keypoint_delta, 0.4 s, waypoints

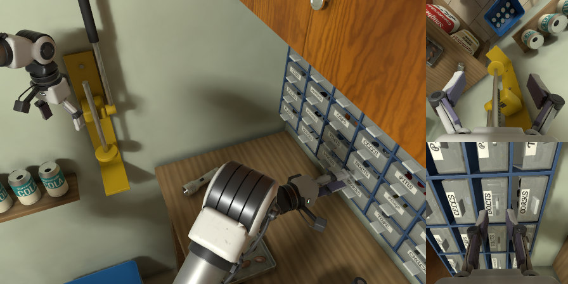R 315 692 578, 93 0 36, 0 100 0, 29. L -398 606 708, 0 100 0, -92 0 40, 96. Camera 710, -1 69 72, 100 1 0

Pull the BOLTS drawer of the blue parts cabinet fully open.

R534503513500496499500505499 L500500500
